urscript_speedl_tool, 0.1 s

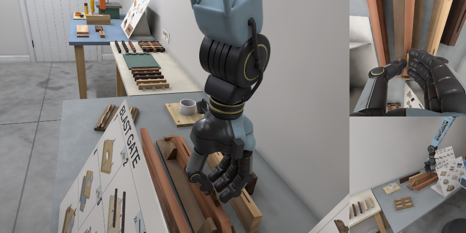R 114 397 415, 4 100 1, 95 -5 29, 1, tips 0 -14 176, 30 10 178, 0 11 178, -30 10 178. Camera 1305, 4 50 86, 100 -8 0

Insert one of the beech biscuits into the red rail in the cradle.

speedl(in_tool([-0.004, 0.002, 0.003, 0.28, 0.01, 0.00]), a=5)
rq_move(255)
set_thumb([0.000, 0.000, 0.000])
set_index([0.000, 0.000, 0.000])
set_middle([0.000, 0.000, 0.000])
set_ring([0.000, 0.000, 0.000])
